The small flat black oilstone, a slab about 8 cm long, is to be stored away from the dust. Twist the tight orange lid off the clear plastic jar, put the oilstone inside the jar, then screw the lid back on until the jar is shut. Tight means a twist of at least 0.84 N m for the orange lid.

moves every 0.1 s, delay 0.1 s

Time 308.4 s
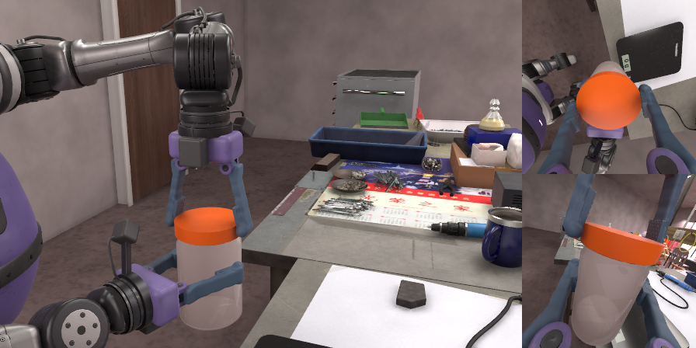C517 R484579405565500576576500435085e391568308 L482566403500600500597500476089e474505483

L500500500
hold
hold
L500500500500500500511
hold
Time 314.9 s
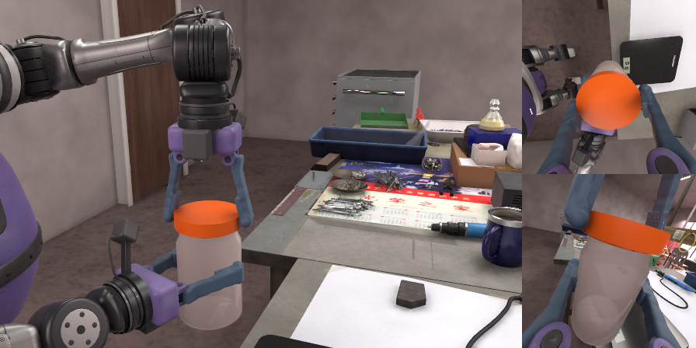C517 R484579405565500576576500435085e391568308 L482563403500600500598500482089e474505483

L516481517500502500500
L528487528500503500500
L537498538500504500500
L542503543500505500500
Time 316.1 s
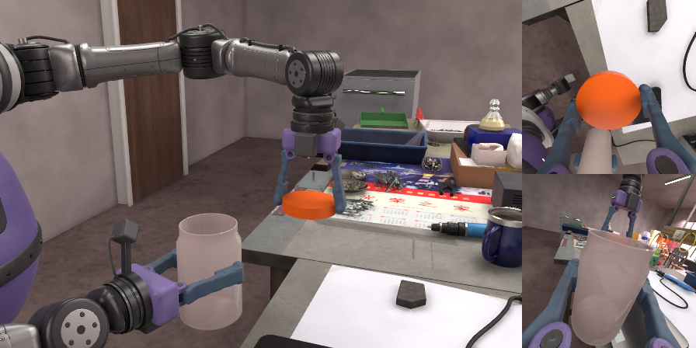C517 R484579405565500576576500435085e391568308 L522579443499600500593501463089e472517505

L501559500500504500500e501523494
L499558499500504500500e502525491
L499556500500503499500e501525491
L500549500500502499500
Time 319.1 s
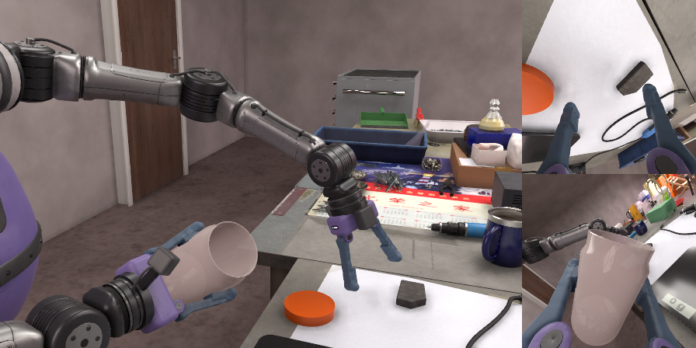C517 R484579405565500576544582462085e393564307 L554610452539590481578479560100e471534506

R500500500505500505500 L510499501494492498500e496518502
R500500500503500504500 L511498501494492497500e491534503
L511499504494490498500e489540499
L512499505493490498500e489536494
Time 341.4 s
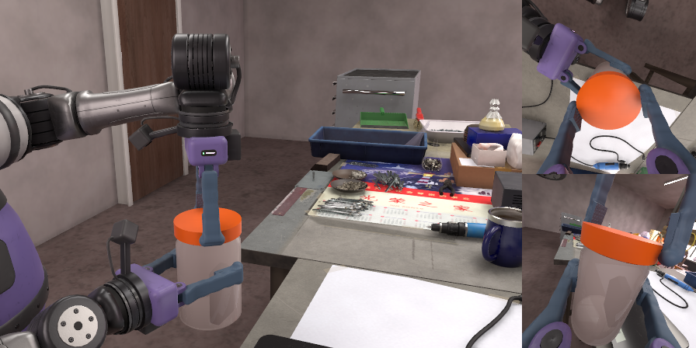C517 R484579405565500576576500435085e394581303 L482566403500600500499500600089e474529481

L500500501500554500500
L500500500500552500500e500501500
L500500500500544500500
L500499500500534500500
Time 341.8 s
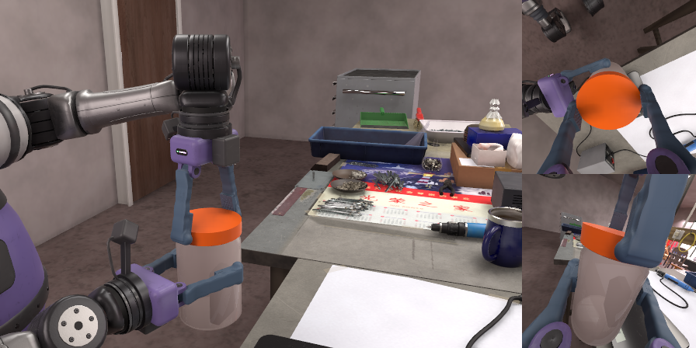C517 R484579405565500576576500435085e395581303 L482566404500600500575500566089e474529481

L500499500500520500500
hold
hold
L500500500500500500511
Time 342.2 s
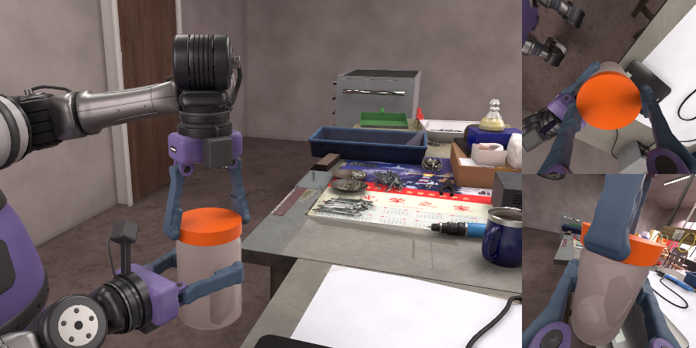C517 R484579405565500576576500435085e395581303 L482566404500600500585500552089e474530481

hold
hold
hold
L499500500500498500500
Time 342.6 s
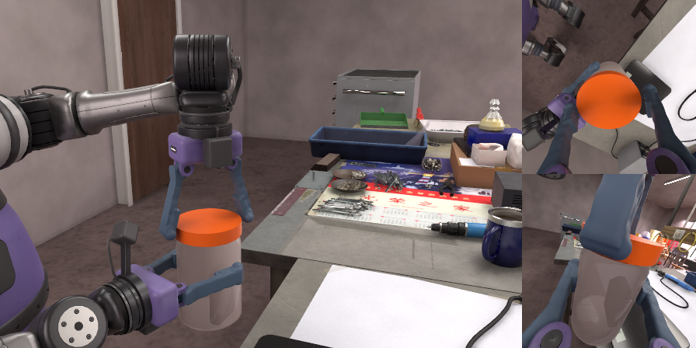C517 R484579405565500576576500435085e395580303 L482566404500600500585500552100e474530481

L499500500500486500500
L500500500500473500500
L500500500500460500500e499494501
L500500500500451500500
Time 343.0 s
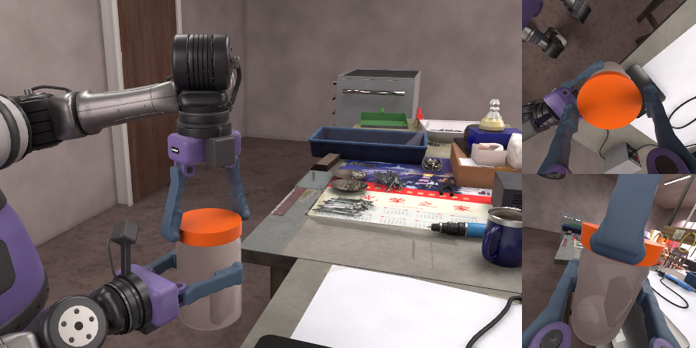C517 R484579405565500576576500435085e395580303 L482566404500600500567500574100e474528481

L500499500500447500500
L500500500500446500500
L500500500500446500500e499494501
L500500500500447500500
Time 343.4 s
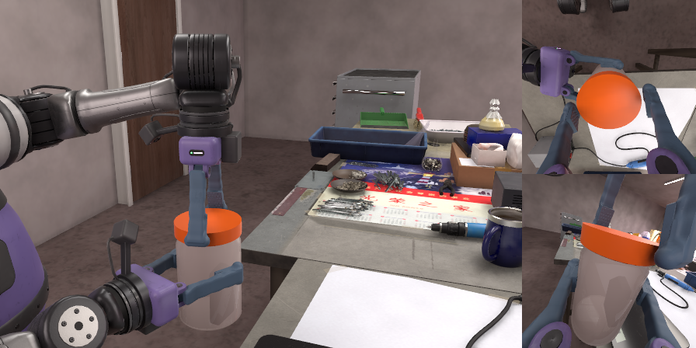C517 R484579405565500576576500435085e395580303 L482566404500600500483500598100e474527482

L500500500500447500500e498492502
L500500501501447500500
L500499500500446500500
L499500499500446500500
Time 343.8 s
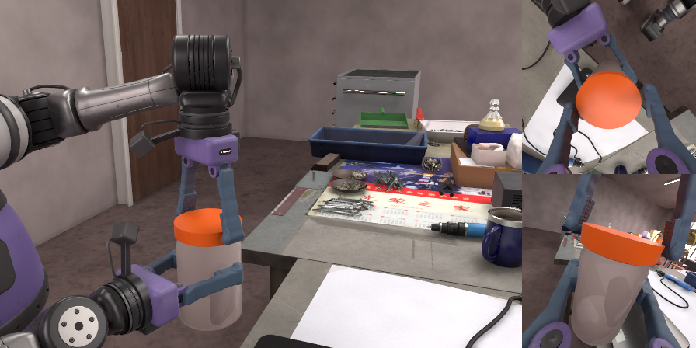C517 R484579405565500576576500435085e395580303 L482566404500600500416500555100e473524482

L499500500500447500500e498492501
L500500500500447500500
L500500500500446500500
L500500500500446500500e498493500
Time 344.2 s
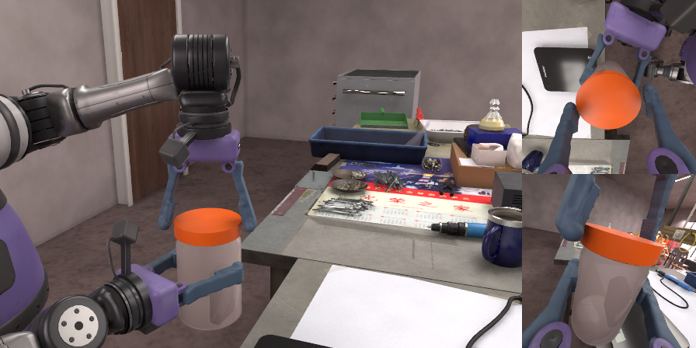C517 R484579405565500576576500435085e395580303 L482566404500600500403500476100e472521482

L500500500500447500500
L500499500500447500500e497491501
L500500500500447501500
L500500500500448500500
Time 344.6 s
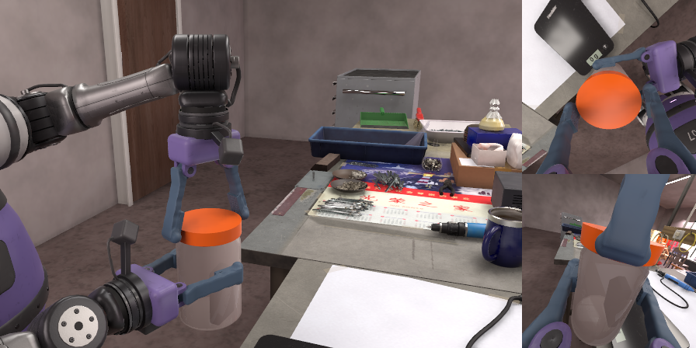C517 R484579405565500576576500435085e395581303 L482566404500600500442500419100e471518483

L500500500500455500500e498493500
L500500500500466500500
L500500500500481500500
L500500500500494500460
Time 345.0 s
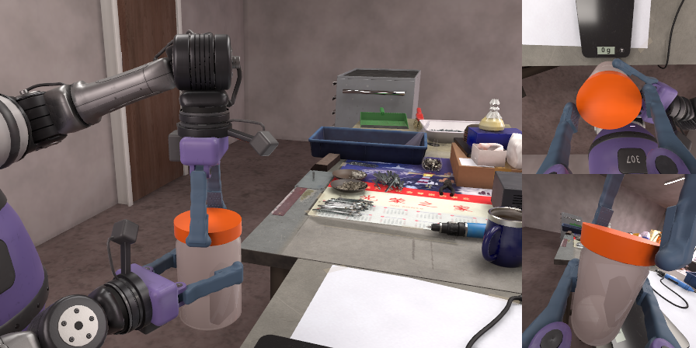C517 R484579405565500576576500435085e395580303 L482566404500600500498500400100e471516483

L500500500500499500460
L500499500500500500460
L500499500500500500460
L500500500500500500490
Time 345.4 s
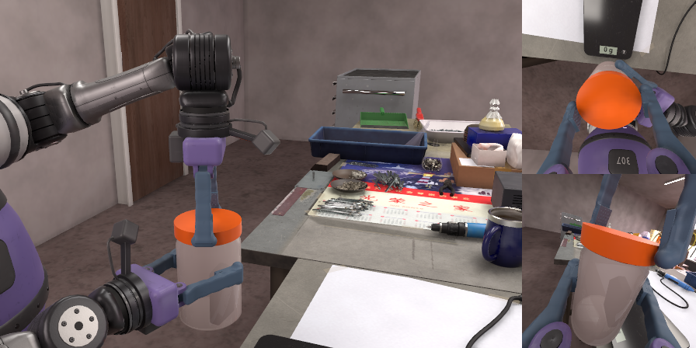C517 R484579405565500576576500435085e395580303 L482566404500600500501500400090e471516483

L500500500500500500490
L500500500500503500490
L500500500500514500500
L499500501500527500500
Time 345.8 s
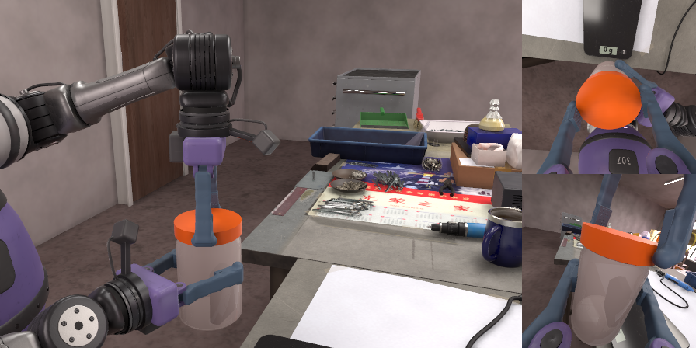C517 R484579405565500576576500435085e395581303 L482566403500600500496500400089e471516483

L500500501500540500500e501504501
L500500500500550500500
L500500500500553500500
L500500500500553500500e502506499
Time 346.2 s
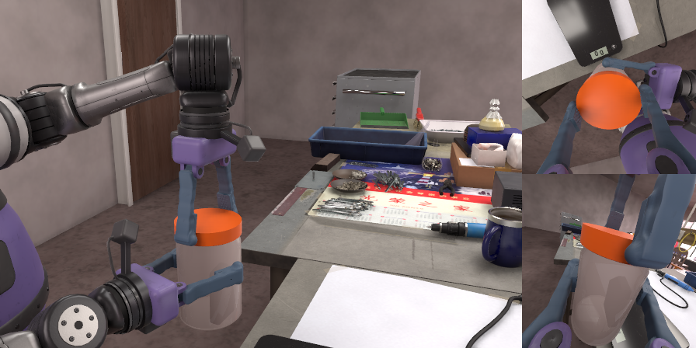C517 R484579405565500576576500435085e395581303 L482566404500600500430500429089e472520483

L500500500500554500500
L499500500500554500500
L499501500500554500500e502506500
L500501500500554500500
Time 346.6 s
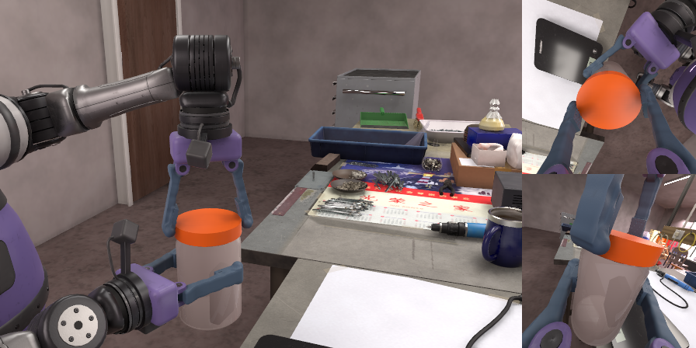C517 R484579405565500576576500435085e394581303 L482566404500600500400500492089e473522482

L500500500500554500500
L500500500500554500500e501506499
L500500500500554500500
L499500500500554500500
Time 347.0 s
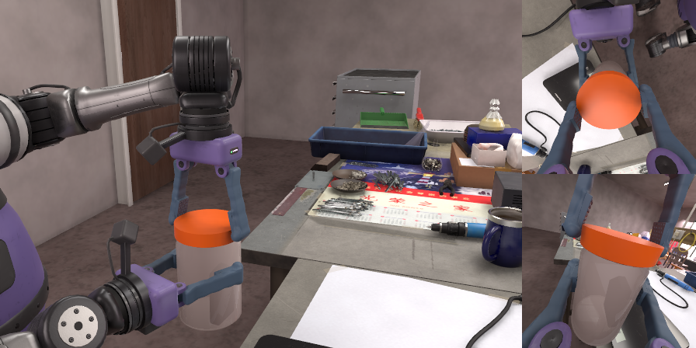C517 R484579405565500576576500435085e395581303 L482567404500600500426500568089e473525482

L499500500500554500500e501504500
L500501500500554500500
L500500500500553500500
L500500500500553500500e501505499
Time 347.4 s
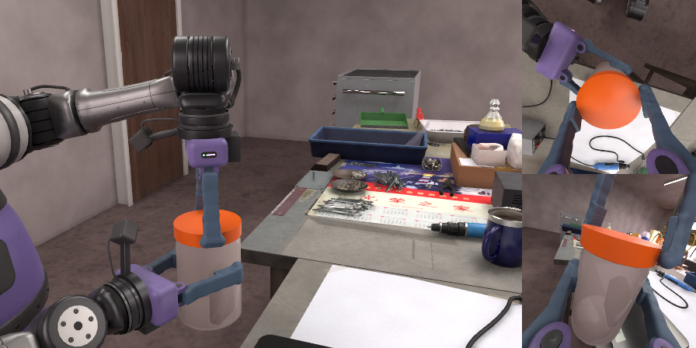C517 R484579405565500576576500435085e394581303 L482567403500600500499500600089e474528482

L500500500500554500500
L499500500500553500500e501504499
L500500501500545500500
L499501501500536501500
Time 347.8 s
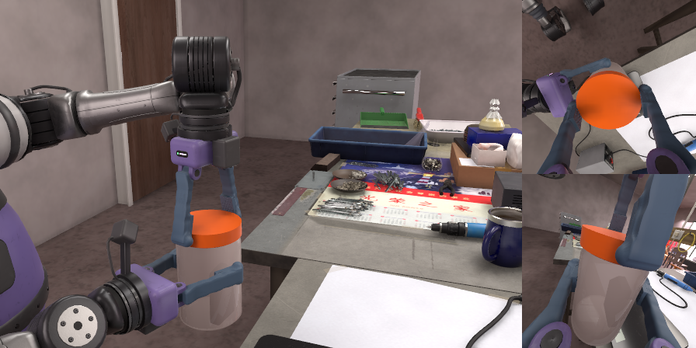C517 R484579405566500575575500434085e394583304 L482567403500600500569500573089e474530481

L499501501501523501500
L498500501501512500500
hold
hold
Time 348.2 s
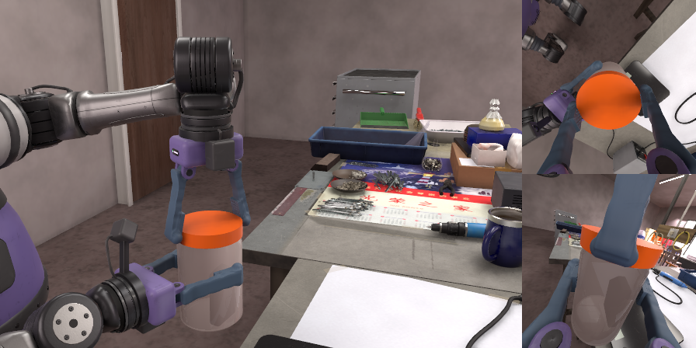C517 R484579405568500573573499432085e393585305 L482567403500600500583500556089e474531481

R499499502501494500515 L499500501501501500500
R497499499 L499500501501497500500
R487499487 Le499496502
R477500474 L501500503500496500500
